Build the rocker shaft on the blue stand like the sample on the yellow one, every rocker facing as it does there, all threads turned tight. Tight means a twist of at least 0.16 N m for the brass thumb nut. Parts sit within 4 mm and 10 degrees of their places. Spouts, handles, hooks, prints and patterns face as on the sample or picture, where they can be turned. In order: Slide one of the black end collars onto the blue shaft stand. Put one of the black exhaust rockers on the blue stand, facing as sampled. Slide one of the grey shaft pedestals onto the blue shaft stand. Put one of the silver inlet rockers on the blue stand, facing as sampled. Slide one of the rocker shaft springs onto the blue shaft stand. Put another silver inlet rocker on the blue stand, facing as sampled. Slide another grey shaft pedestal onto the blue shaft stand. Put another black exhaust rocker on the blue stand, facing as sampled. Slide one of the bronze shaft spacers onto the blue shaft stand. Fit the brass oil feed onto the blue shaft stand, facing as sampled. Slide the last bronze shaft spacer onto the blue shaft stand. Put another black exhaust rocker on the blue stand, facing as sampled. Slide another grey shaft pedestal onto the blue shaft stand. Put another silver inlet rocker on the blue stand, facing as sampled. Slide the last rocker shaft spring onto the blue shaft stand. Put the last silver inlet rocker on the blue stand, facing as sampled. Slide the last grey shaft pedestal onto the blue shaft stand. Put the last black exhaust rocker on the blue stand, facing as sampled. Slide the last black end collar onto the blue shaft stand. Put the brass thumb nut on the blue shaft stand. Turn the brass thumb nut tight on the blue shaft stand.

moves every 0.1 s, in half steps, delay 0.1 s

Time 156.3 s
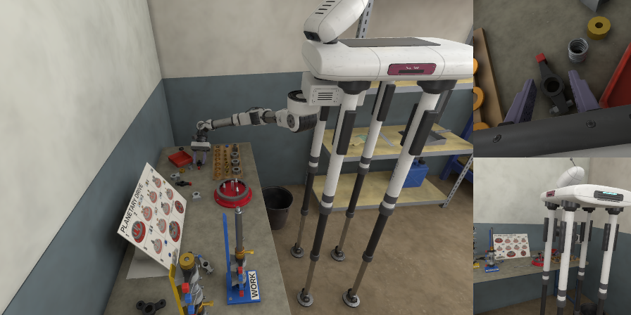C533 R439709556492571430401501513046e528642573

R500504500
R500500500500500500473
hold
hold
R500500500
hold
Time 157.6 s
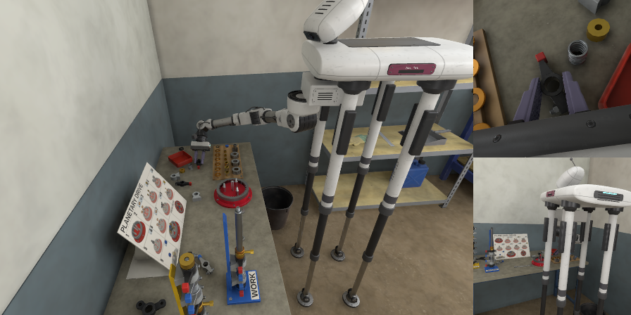C533 R439707556491572431401500513029e528641574

R516438465e535468528
R522436440
R528438422
R532442413
R534446409497502499500
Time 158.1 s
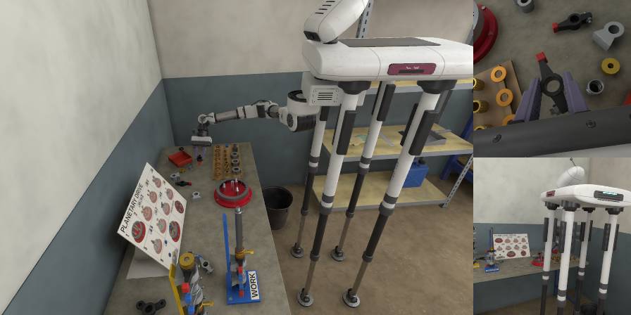C533 R444692542491572431401500513029e538634580

R535448407
R535450407
R535452407
R534454405
R534454405
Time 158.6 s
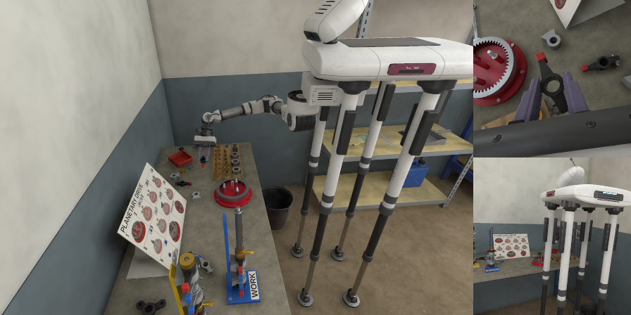C533 R454679518490572431401500514029e546628584

R535454407498502501500e498464504
R535454407e492458502
R536454406e486462499
R535454404500500500500e476462496
R534454405e470462493
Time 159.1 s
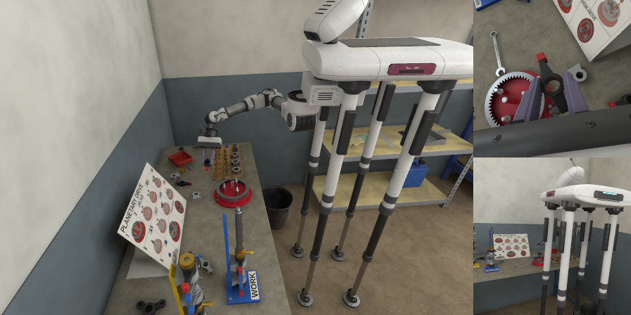C533 R463667493489571431401500515029e545619585

R535454407
R535454407
R535454404500502500500
R535454404
R535454407
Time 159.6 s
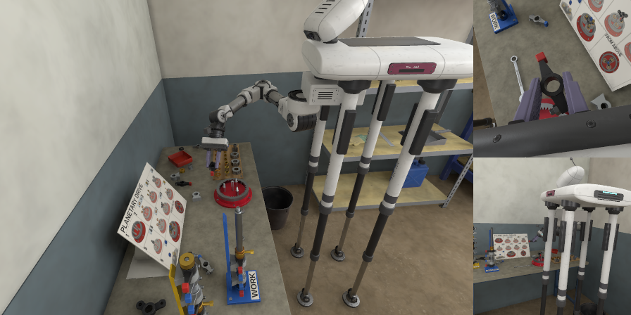C533 R473654465488572432401499516029e532603580

R535454407497500499500
R534454405
R534454405498502501500
R536454406e446434437
R536454406e442458435
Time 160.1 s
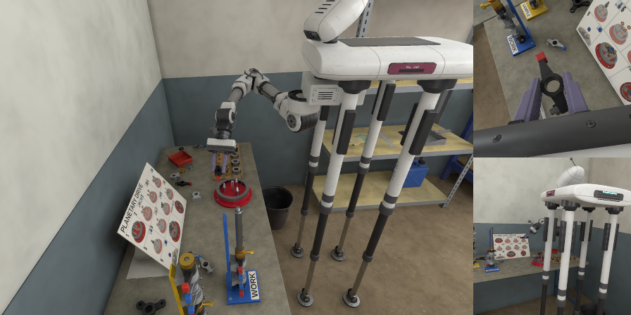C533 R481643443487571431401499517029e520588570

R535454407e435486434
R535454407e430502430
R534454405499502498500e430504423
R534454405e431506413
R534452405e440496408
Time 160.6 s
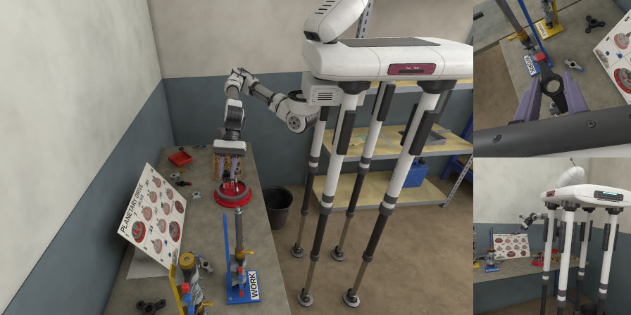C533 R490632418487571431402499518029e503583551

R535454407e443502401
R535454407498502501500e451496396
R534454405e454504390
R535454407e468494389
R534456409500500500500e474498392
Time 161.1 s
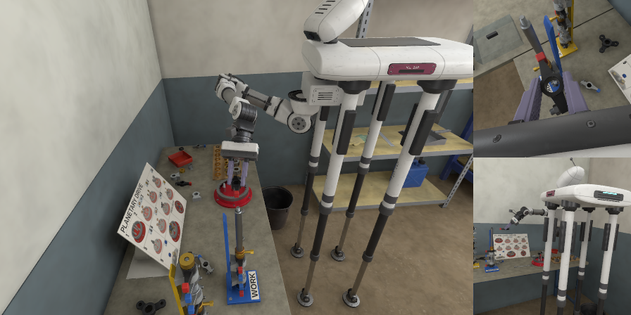C533 R499620393486571431402499519029e488582525

R530460419e481502399
R522470440e491500426
R514480461e499492456
R507490484e502492480
R504496495e501496495
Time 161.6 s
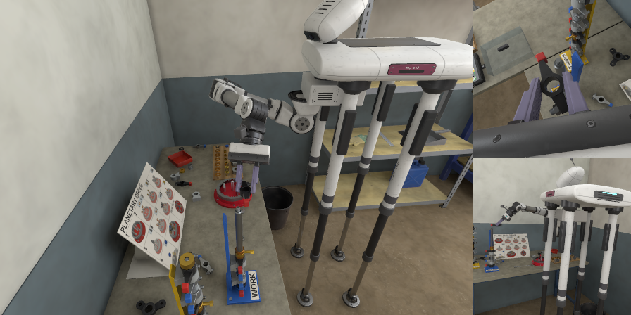C533 R505612377486571431402499519029e484581503

hold
hold
R492500491500502500500
R484500477
R475504462
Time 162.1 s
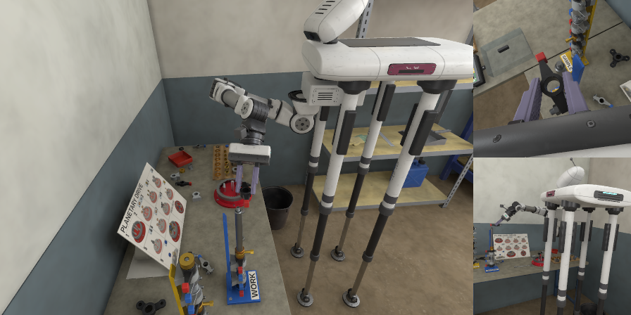C533 R505612375485571431402499520029e484581502

R472510454
R478516464
R490520483
R497522495
R500526500
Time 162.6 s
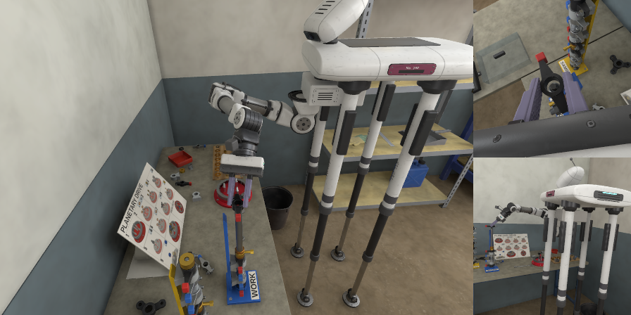C533 R500616367485571431402499520029e484583494

R500534500
R501546502
R498568501
R498588501
R500598500
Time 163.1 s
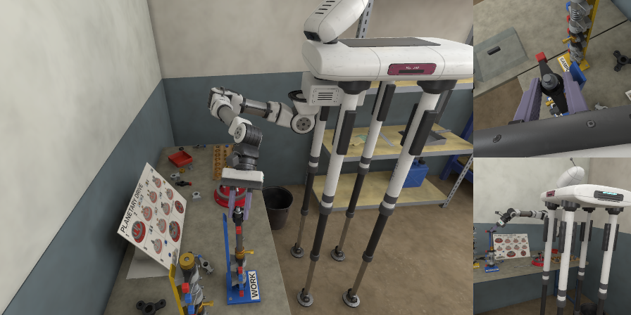C533 R500629367485571431402499520029e482588494

R500594500
R500584500499500498500
R501572502
R501556502
R500544500
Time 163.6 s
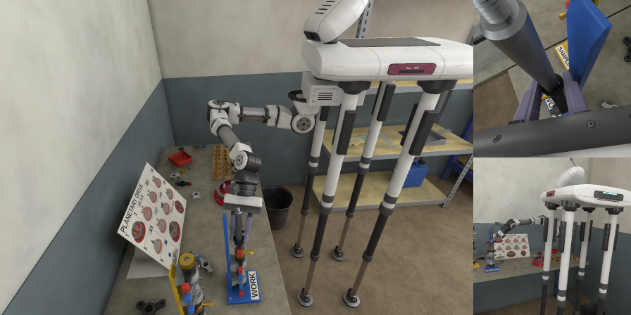C533 R500651367486571431402500520029e479601493

R500530500
R500518500500500500510
R500508500500500500504
hold
hold
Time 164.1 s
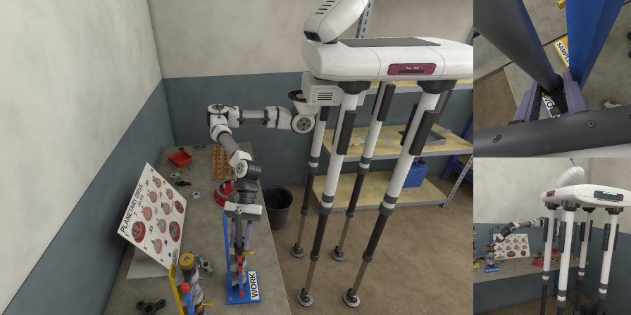C533 R500657367486571431402500520029e479605493

hold
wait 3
R501490502
R501480502501500502500
R502464511
R505454523
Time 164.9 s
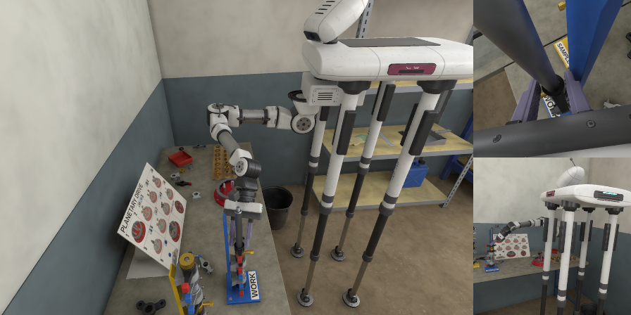C533 R500655367485571431402499520033e479604493

R509450553e504462553
R509460581500498500519e507466582
R494482599502494499500e512484605
R479508604503488498500e518498620
R464526603504482500500
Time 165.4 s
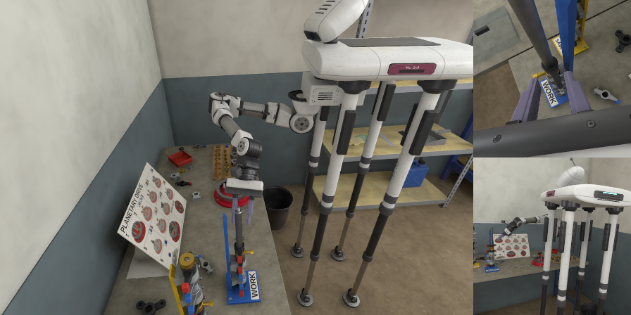C533 R501645383486571431402499519033e481597509

R458536600504480500500
R453542596504480500500
R452544594506480499500
R449546594506480499500
R448546592505480501500
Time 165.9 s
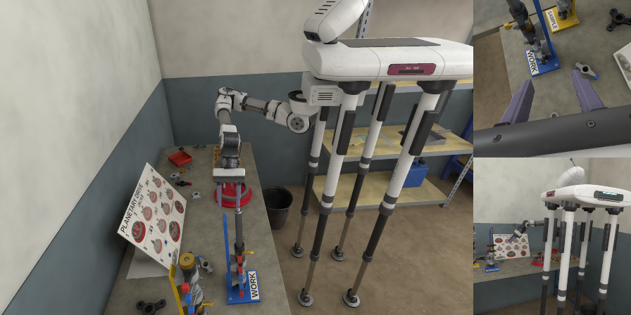C533 R490654409498574433400499502052e489602538

R447550590505480501500
R449550589507478500500
R449550589507478500500
R447548590505478501500
R448548592505480501500
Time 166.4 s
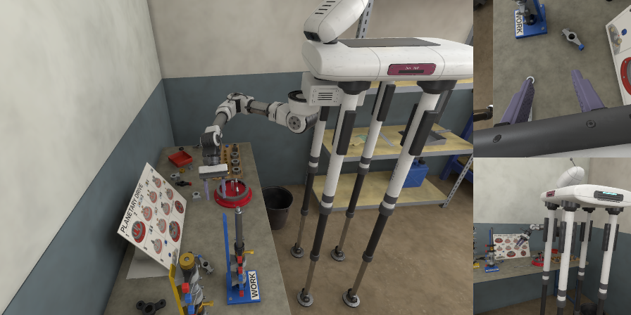C533 R476667433511578438401500483052e499615555

R447548590507480503500
R449548589507480503500
R447550590505478501500
R448550592505478501500
R448548592507480503500
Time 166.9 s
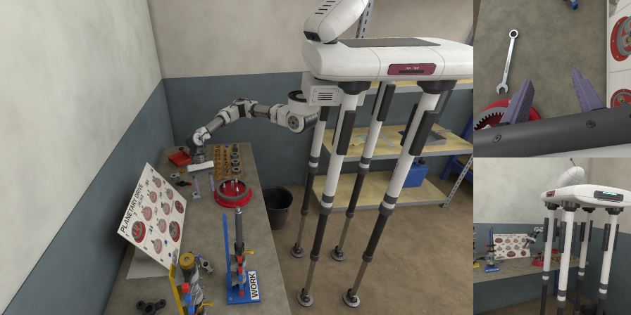C533 R463679456521580444406500465052e505624561

R447548590507480503500
R447548590507480503500
R449548587505480504500
R455544581505482504500
R466532560504486502500
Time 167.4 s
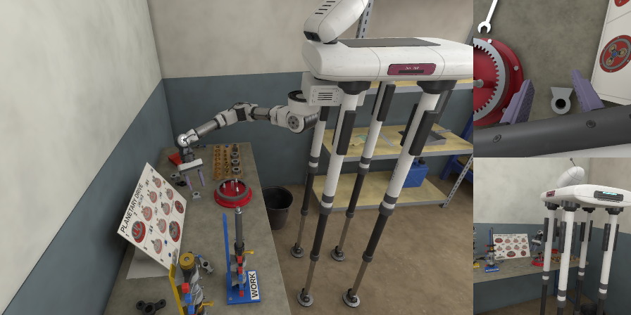C533 R448693482529583453415500447052e505630559

R476520538503490501500
R490510518
hold
hold
hold
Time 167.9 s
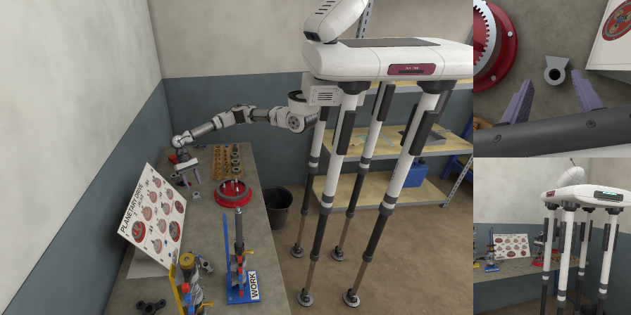C533 R444697489532584456419501442052e504630558

R501508495
R503520489
R505538485
R504548488
R504548491
